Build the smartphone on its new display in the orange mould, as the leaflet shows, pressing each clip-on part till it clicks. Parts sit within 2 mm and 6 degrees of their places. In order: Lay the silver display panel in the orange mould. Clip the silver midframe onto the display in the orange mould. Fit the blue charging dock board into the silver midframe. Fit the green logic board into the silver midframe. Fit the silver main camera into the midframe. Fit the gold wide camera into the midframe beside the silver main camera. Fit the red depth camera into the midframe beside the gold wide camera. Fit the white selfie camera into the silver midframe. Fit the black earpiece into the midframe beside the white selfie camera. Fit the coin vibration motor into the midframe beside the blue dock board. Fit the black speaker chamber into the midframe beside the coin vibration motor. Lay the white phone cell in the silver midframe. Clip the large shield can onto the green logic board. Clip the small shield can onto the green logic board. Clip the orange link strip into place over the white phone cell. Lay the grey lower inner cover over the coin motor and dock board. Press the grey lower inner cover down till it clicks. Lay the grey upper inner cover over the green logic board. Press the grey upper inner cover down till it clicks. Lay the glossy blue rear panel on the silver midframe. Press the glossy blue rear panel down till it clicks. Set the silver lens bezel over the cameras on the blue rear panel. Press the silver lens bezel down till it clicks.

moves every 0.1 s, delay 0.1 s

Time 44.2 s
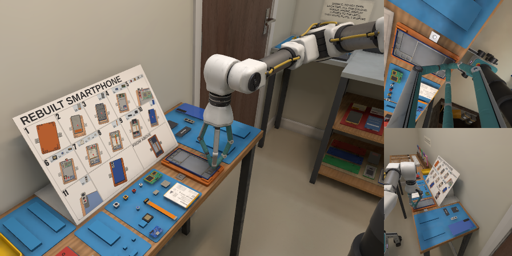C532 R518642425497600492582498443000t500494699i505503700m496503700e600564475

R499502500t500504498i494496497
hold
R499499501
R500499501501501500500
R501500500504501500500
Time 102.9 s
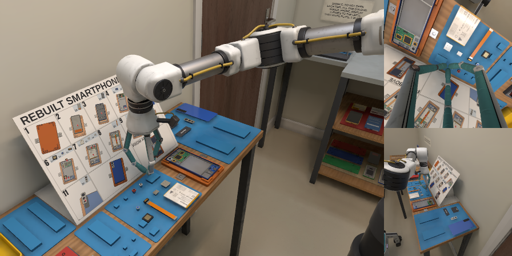C532 R469636408501600502442502419008t500489699i509505698m492505699e553559448

R488501481t500499500
hold
R500499498
hold
hold
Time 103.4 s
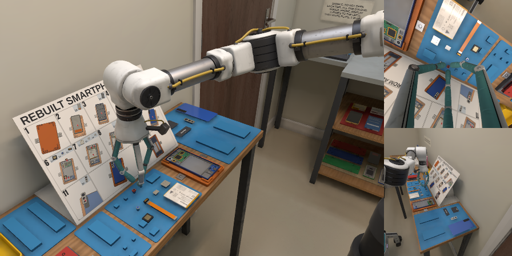C532 R465637402501600500442501418014t500486699i511507700m489507700e548560440

R495510502499498501500
R491519504499497501500
R492519504
R495511501500498500500
R499505499
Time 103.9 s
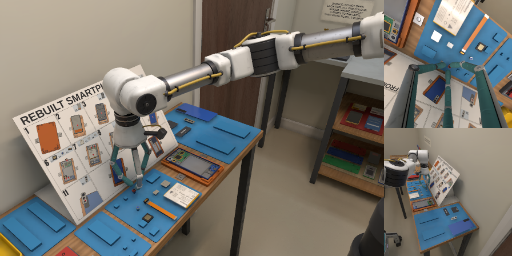C532 R462643403500600499444499417014t500486699i511507700m489507700e548562439

R500504499
R501504499
R500503499
hold
R500500499
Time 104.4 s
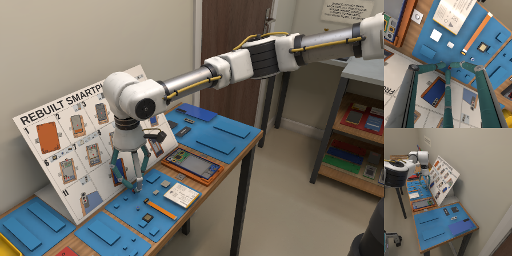C532 R462645403500600499445499417014t500486699i511507700m489507700e547563438

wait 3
Rt500505500i495497500m505497500
hold
Rt500505500i495497500m505497500
Rt500505500i495497500m505497500
Rt500505500m505497500
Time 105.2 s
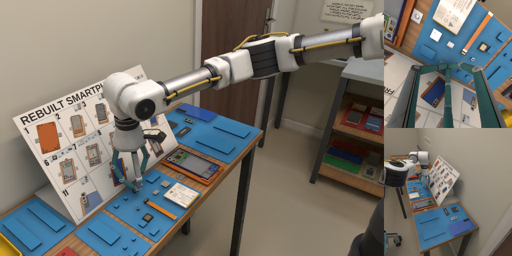C532 R462645403500600499445499417004t500492699i507504700m493504700e547563438

Rt500501500i498499499m502499499
Rt500504498i492496496m507497496
Rt500503498
Ri493497497m507497497
hold
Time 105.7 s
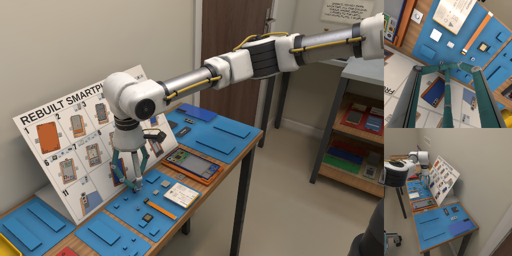C532 R462645403500600499445499417001t500495699i507503700m493503700e547563438

R501498498
R501496498
R503490501
R507481505501500501500
R517478515501500503500
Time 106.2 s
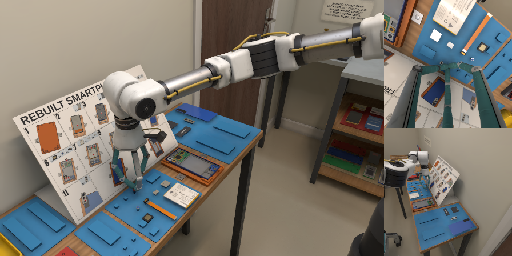C532 R462644403500600499445499417001t500495699i507503700m493503700e548563438

R530482526501500506500e534496543
R541489537501500507500e548499552
R546495542501500508500
R546499542501499508500
R545502540501499508500
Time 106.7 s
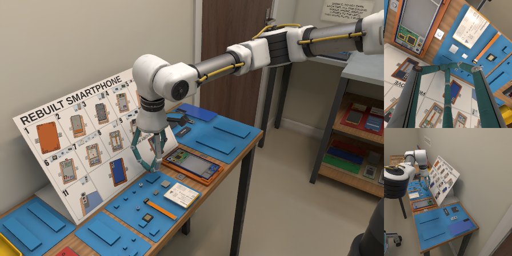C532 R474637416491600501445496417001t500495699i507503700m493503700e563561457

R540504535501499507500
R532504529501500505500
R522503519501500503500
hold
hold
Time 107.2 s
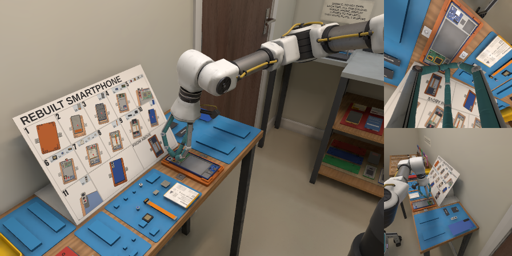C532 R490639432481598502446491416001t500495699i507503700m493503700e586563471

hold
hold
hold
R500505500499502499500
R499511500499504498500
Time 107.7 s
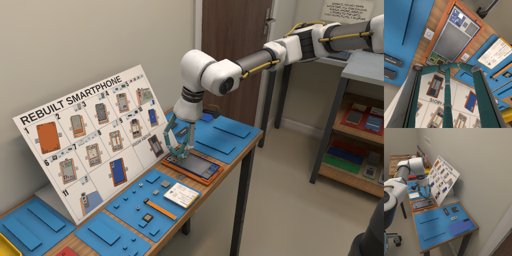C532 R491639433480598503446492416001t500495699i507503700m493503700e587563471

R500512499499504498500
R500508498
R500504499
R500503499
R501502500
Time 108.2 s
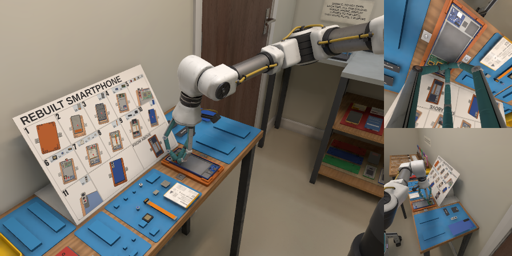C532 R491643433483598502443492418001t500495699i507503700m493503700e586565470

R502500500
R503500500
R503499499
R502500498501500498500
R500499497503500495500
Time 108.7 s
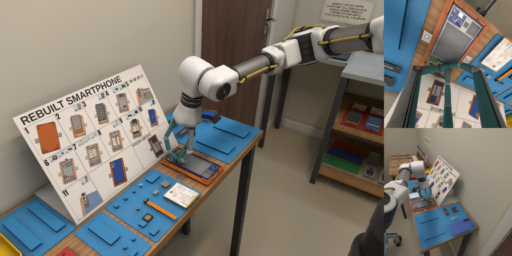C532 R491644433482598502443491418001t500495699i506503700m493503700e587565470

R498499497504500493500
R497499497504501493500
R498499498504501493500
R498499497504500493500
R498499497504500493500e481494492
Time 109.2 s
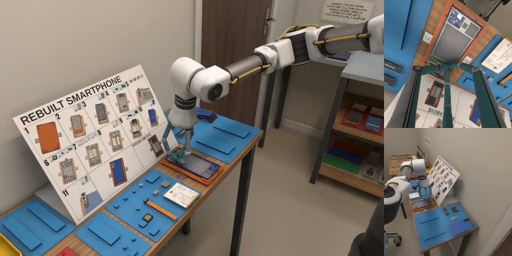C532 R491644433491599507442500418001t500495699i506503700m492502700e580564467

R497499497503500494500
R498499498502500496500
hold
R500499499501500499500
hold
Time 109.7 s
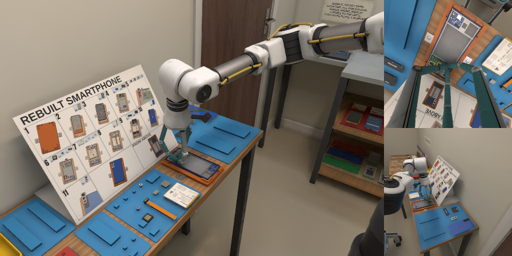C532 R491644433499599511443508419001t500495699i506502700m493502700e574562464

hold
hold
Rt500500499i496499498m504499498
Rt500495500i502502499m499503499
Rt500491501i506505500m495505500
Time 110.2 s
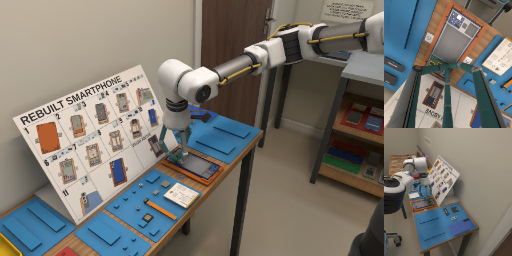C532 R491644433500599511443509419001t500494699i507503700m493502700e574562464

Ri507505500m494505500
Ri505503501
R500498499m495503501
R499492498499500500500
R497485496498500500500
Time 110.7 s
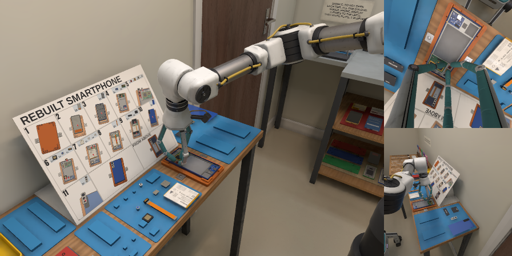C532 R491644433500599511443509419016t500485700i513507699m488507699e574562464

R493481494496500500500m500500501
R490483492495500500500m501499500
R492490493m502499500
R495495496
hold
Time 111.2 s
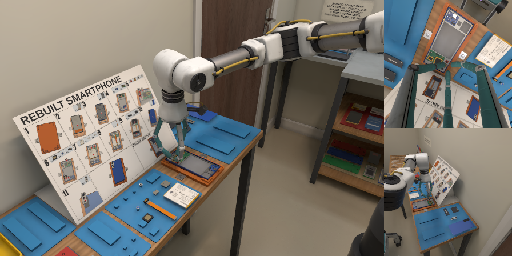C532 R488638430500600506443505418018t500485700i513507700m486508700e572560464

R500498499
hold
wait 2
R493498492499514500500t500502499i497498499m503498499
R485496485499529501500t500507498i491495497m508495497
R479495479499539501500t500502499i498499499m502499499
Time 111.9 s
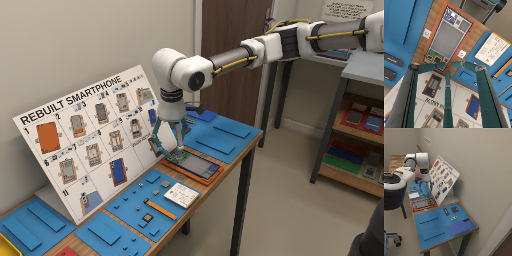C532 R487638430500600506439504421016t500486699i513507700m488507700e571560463

R478495478499542501500t500504499i495497498m505497498e478506480
R478496478498543501500t500497502i503502502m497502502e479506480
R478496478498544501500e480506479
R479498478499544501500
R479498478499543501500
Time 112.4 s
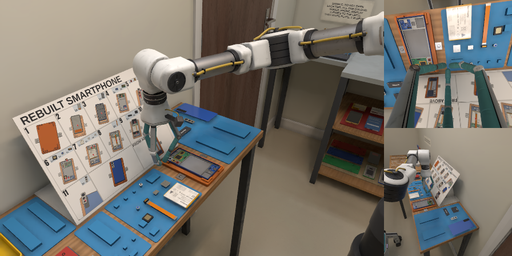C532 R477636421502600502404502473010t500488700i509505699m491505699e561563454

R478500478499543502500
R479501478499543502500
R480502479500541502500
R482501482500537501500
R488500487500524501500
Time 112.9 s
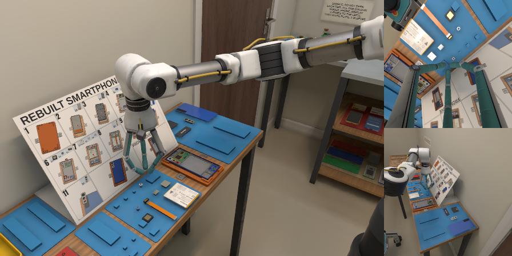C532 R467637411501600500408501539011t500487700i510506700m490506700e554568443

hold
R499499498500503501500
hold
hold
R504509496e502502501
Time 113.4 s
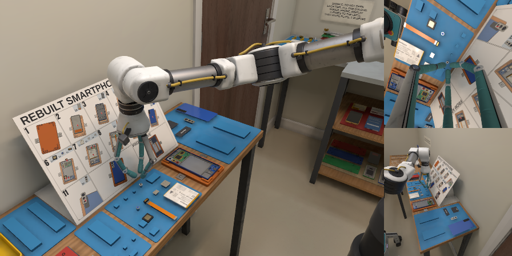C532 R464637408500600499418500558011t500487700i510506700m490506700e551569439

R507519493
R507519494
R504512496
R501506498
R501504499
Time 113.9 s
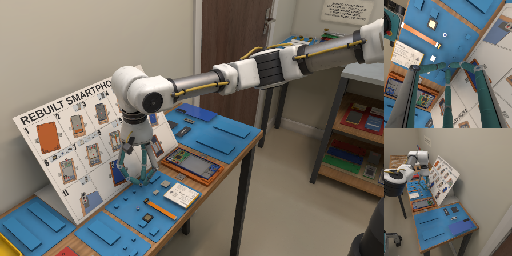C532 R466643407500600499418500557011t500487700i510506700m490506700e553571439

R500503499
R500503499
hold
hold
hold
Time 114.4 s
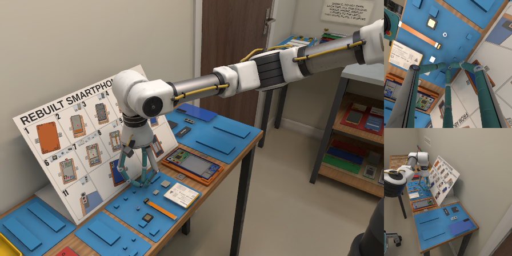C532 R466645407500600499418500557011t500487700i510506700m490506700e553572438

Rt500504500i497498500m503498500
Rt500506500i495497500m505497500
Rt500507500
Rt500506500i495497500m505497500
R501499498501500500500t500504498i496498498m504498498
Rt500508497i490494496m510494496
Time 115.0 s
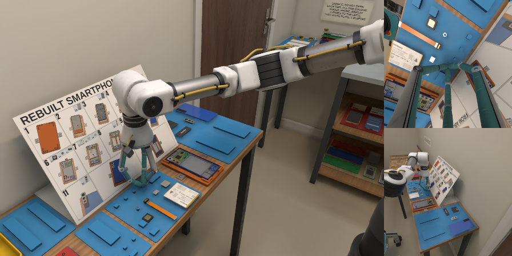C532 R466645407500600499418500557001t500494700i506503700m494504700e553572438

Rt500505498i493496497m506496497
hold
Rt500504498
R500497499
R501494500
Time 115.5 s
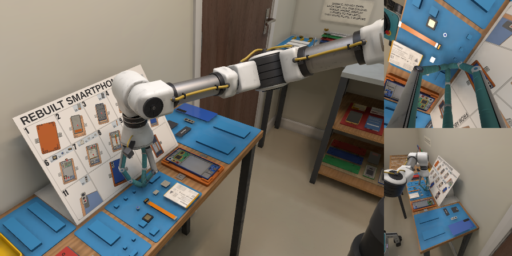C532 R466645407500600500418500557000t500495700i506503700m494503700e553572438

R503485504500500501500
R508479510499500502500
R517479524498500505500
R527486537497500507500
R533493548496501508500e553504548
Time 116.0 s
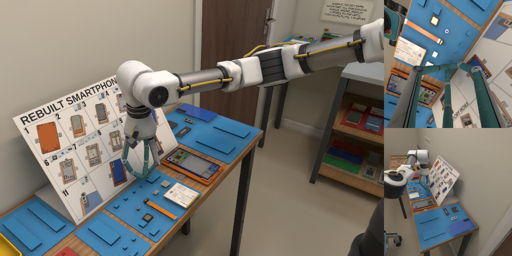C532 R468639410497600499418498557000t500495699i506503700m494503700e557571444

R535497550496501509500
R534500549496500508500
R532503545496500508500
R526504538497500507500
R521504529498500505500
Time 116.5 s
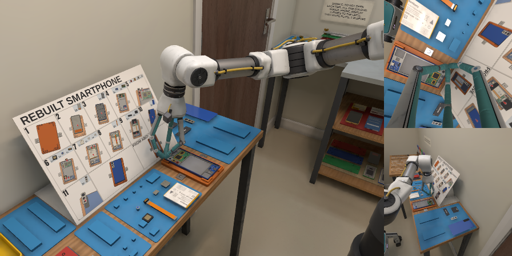C532 R482638432484598493419491558000t500495699i506503700m494503700e582573463

R512501516499500503500
R505500506
hold
hold
hold
